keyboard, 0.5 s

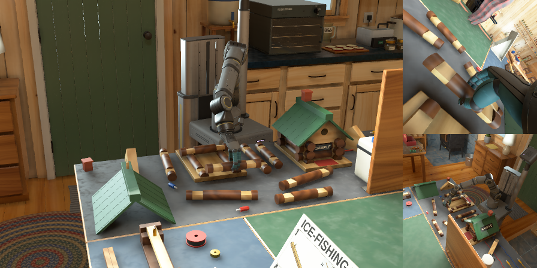R 116 703 1547, 0 100 0, 30 0 -95, 28, tips 12 19 104, 17 59 105, 4 60 105. Base. Camera 1573, 0 35 94, 100 0 0

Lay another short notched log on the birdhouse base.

> a40 f17 w46 x15
